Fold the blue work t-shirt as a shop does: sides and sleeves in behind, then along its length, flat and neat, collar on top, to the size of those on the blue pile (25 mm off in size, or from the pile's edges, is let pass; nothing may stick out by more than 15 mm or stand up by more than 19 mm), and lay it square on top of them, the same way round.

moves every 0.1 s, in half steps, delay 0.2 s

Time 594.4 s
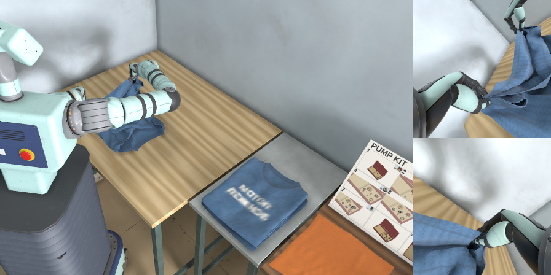C544 R420762622477594525455467583000t511535605i519540605m503542606e471717525 L372763577494593537515537409000t514466603i518454605m504454604e306747548

B511513500
hold
hold
R504496495502500501500
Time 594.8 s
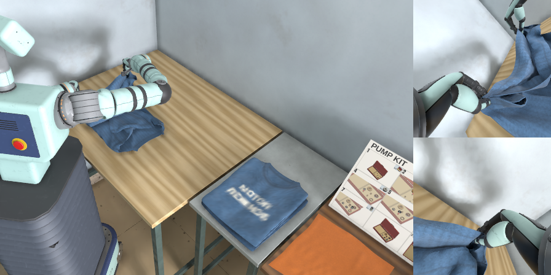C544 R414762629477594525455467583000t511535605i519540605m503542606e465717531 L366763583495593537515537409000t514466603i518454605m504454604e300747554

hold
hold
R493498501
hold
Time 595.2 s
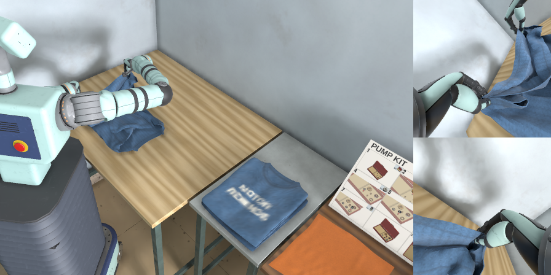C544 R415762628476594526456466583000t511535605i519540605m503542606e465718532 L367763582494593537515538409000t514466603i518454605m504454604e300746554

hold
hold
hold
hold
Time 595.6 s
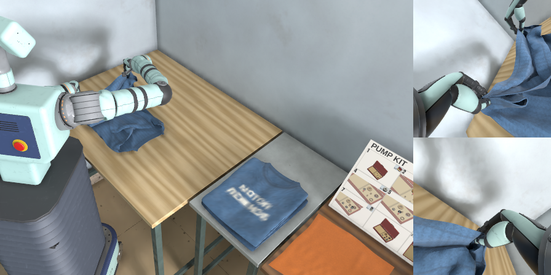C544 R415762628476594526456466583000t511535605i519540605m503542606e465717532 L367763582494593537515538409000t514466603i518454605m504454604e301746554

R493500501 L495500502
R492504503501500498500 L492504503e493496505
R488510505502498496500 L488510507498498499500e488500501
R484516510500498496500 L484518510496498500500e483500503
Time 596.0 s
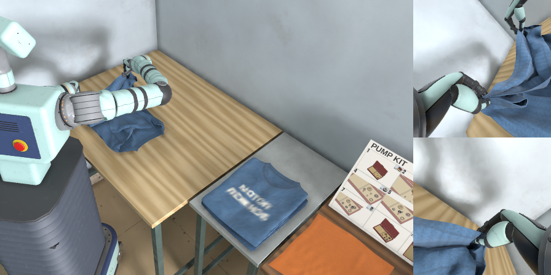C544 R415762628476594526455466583000t511535605i519540605m503542606e465718532 L366763583494593537515538409000t514466603i518454605m504454604e300746555

R480522514501498494500 L480524514496498500500e478496505
R474528516502498492500 L475528519495496497500e474498503
R471530517502498492500 L473530518495496497500e472496502
R471534519502498492500 L471534519494498499500e471492508
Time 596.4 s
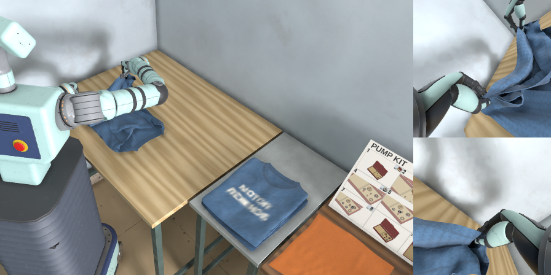C544 R411767631479594526453467582000t511535605i519540605m503542606e461720535 L363769586494594534517535408000t514466603i518454605m504454604e297747554

R471534519497498492500 L471536519489498499500e471484513
R471534519495498493500 L472534520486496497500e471482513
R471532517495496493500 L473532518485496495500e474482512
R473530514492496494500 L475530514485496495500
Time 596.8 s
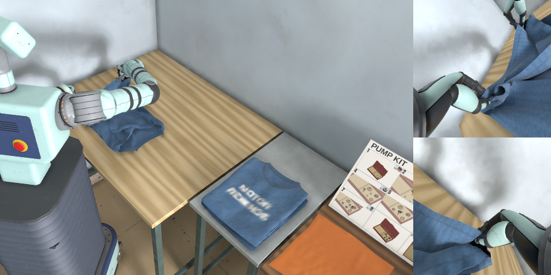C544 R405776636484596524450471581000t511535605i519540605m503542606e452724540 L357777591494596527520528406000t514466603i518454605m504454604e290745556

R477524511494498495500 L479524512486498497500
R483520507495498496500 L482518509490498497500
R487512503 L487512505494498499500
R493504501499500497500 L493506501496500500500
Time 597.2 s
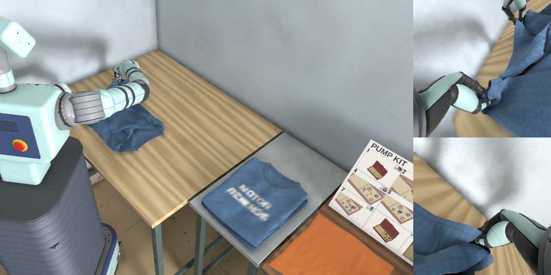C544 R400784640488598518446478581000t511536604i519540605m503542606e440727546 L352785594496599516523516404000t514466603i518454605m504454604e284742557

R496500498
hold
R499496497
hold
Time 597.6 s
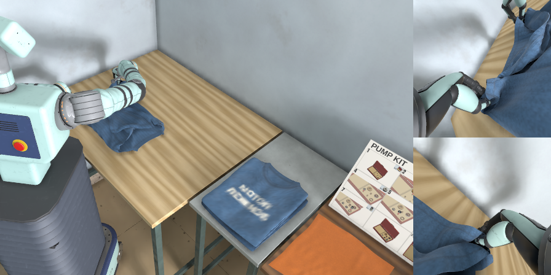C544 R399785640489598518446479581000t511536604i519540605m503542606e438728547 L351786594496599514523514404000t514466603i518454605m504454604e283742557

L498498499
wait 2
L499496497
Rm501490495
Rt504516493i498490495m501494496
Rt503504497i499503500m500502498
Rt502493500i499511501m500509499
Rt501490500i497512500m500510499
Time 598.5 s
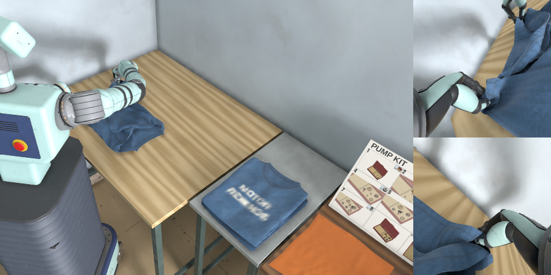C544 R399785640489598518446479581000t511536604i520540605m503542606e438728547 L351786595496599514523515404000t514466603i518454605m504454604e283742557

Rt501488501i498510499m500509499
Rt500493501i498505500m500504500
Rt500498500i499502500
Rt500498500i499502500m500502500
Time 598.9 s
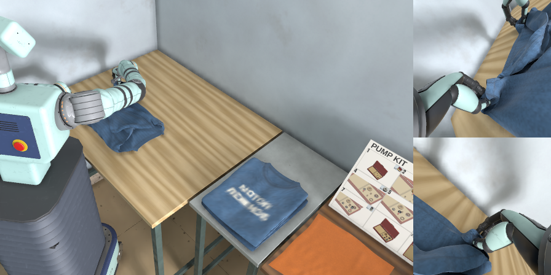C544 R399785640489598518446479581013t513526604i519552605m503553605e438728547 L351786595496599514523515404000t514466603i518454605m504454604e283742557

R499494497t500498500i500502500
R499492497t500499500m500502500
R499490497500502500500t500494500i500506500m500506500
R497486496502504501500t500492500i500507500m500508500
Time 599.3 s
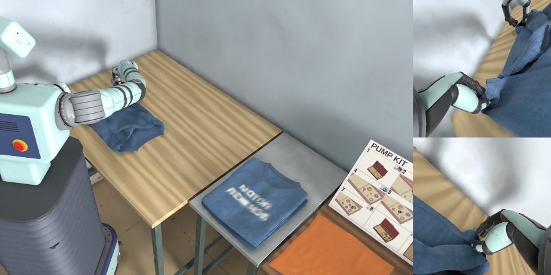C544 R399785640489598518446479581018t513524605i518555605m503555605e438728547 L351786595496599514523515404000t514466603i518454605m504454604e283742557

R498476499504506502500
R499466497504510502500
R499464497504514502500
R500468496504516502500i500501500
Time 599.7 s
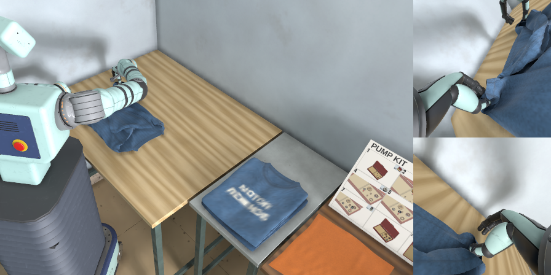C544 R399781641488597520449477583032t513517605i518561605m503562605e440726547 L351786595496599514523515404000t514466603i518454605m504454604e283742557

R500470496504518502500
R504474493504520502500
R506476492504522502500
R511478492504522502500
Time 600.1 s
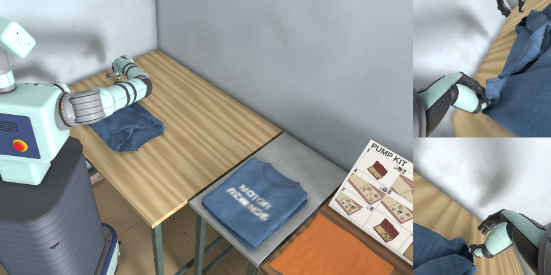C544 R400774641490596524463474589034t513516605i518563605m503563605e446722546 L351786595496599514523515404000t514466603i518454605m504454604e283742557

R512482490504520502500
R512488490504520502500
R511490492504518502500
R511494492504514502500
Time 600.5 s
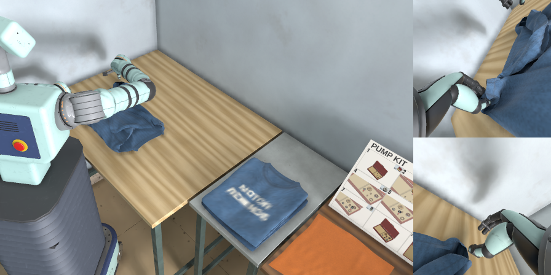C544 R403771639493596528478471593034t513516605i518563605m503563605e449724543 L351786595496599514523515404000t514466603i518454605m504454604e283742557

R510496494503510499500
R507496495501506498500e502498501
R502496496500502500500
hold
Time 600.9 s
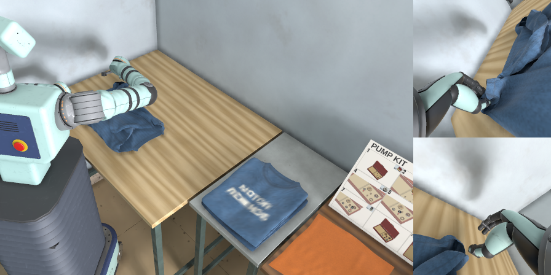C544 R405771638496595530486469594034t513516605i518563605m503563605e450726541 L351786595496599514523515404000t514466603i518454605m504454604e283742557

hold
hold
R497496492t500495500i500505500m500505500
R495498487502498501500t500492500i500508500m500508500
R495498479502496501500
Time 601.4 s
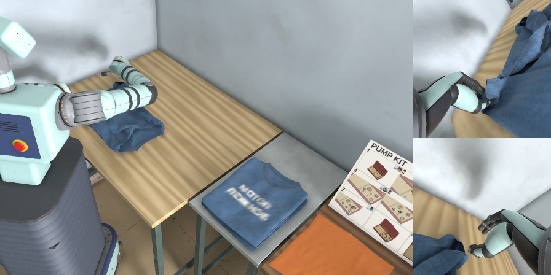C544 R405770638495595530486469594034t513516605i518563605m503563605e451726541 L351786595496599514523515404000t514466603i518454605m504454604e283742557

R494498472502494501500
R494500468503492499500
R492502462503490499500
R492506458502490501500
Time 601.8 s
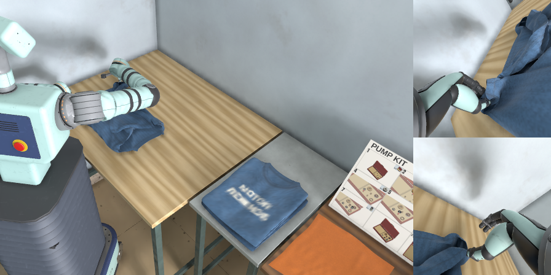C544 R404771634494595531484468593049t513509605i518570605m503570605e453727538 L351786595496599514523514404000t514466603i518454605m504454604e283742557

R488508456504488502500
R487512458504488502500
R488514461504488502500
R489516463504486502500
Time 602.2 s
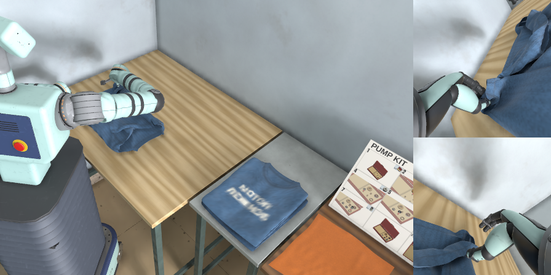C544 R402773625491594534475465590050t513508605i518570605m503571605e459730531 L351786595496599514523515404000t514466603i518454605m504454604e283742557

R489518468502486501500
R487524471502492501500
R490528475502496501500
R490528484
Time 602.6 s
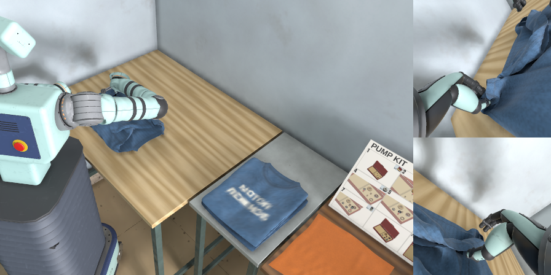C544 R400776618487593535468463587050t513508605i518570605m503571605e461732528 L351786595496599514523515404000t514466603i518454605m504454604e283742557

R491526491
R489518499
R488510507
R489506508
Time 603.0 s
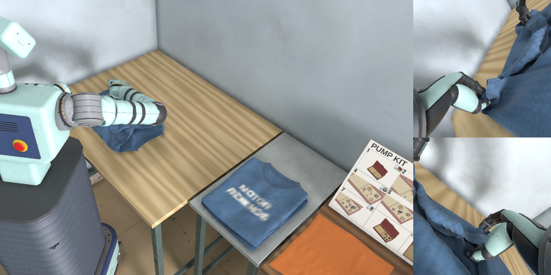C544 R398784615486593535466462586050t513508605i518570605m503571605e459738525 L351786595496599514523515404000t514466603i518454605m504454604e283742557

R493502505
hold
hold
hold
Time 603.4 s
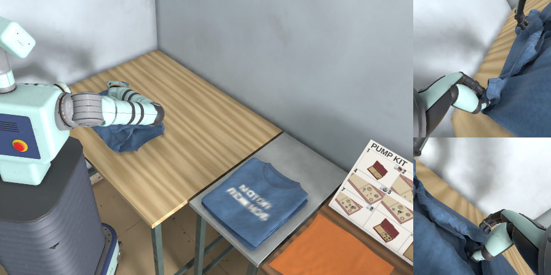C544 R396785616486593535466462586050t513508605i518570605m503571605e457739526 L351786595496599514523515404000t514466603i518454605m504454604e283742557

hold
R498498499
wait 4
R497498501
R495498502
R494498504
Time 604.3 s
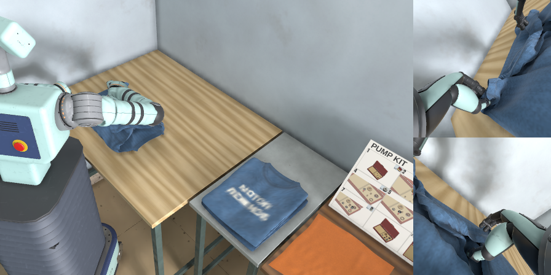C544 R396786617486593535466462586050t513508604i518570605m503571605e457739526 L351786595496599514523515404000t514466603i518454605m504454604e283742557

R492500507
R489500508501500498500
R488498510
R488500512
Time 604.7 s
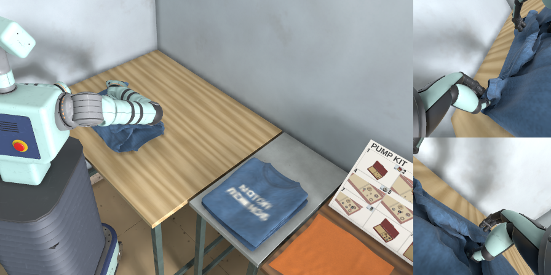C544 R394786618486593535466462586050t512508604i518570605m503571605e456739527 L351786595496599514523515404000t514466603i518454605m504454604e283742557

R487500514t501501500
R487500514e484490519
R488500516e483490521
R488500521e480496519
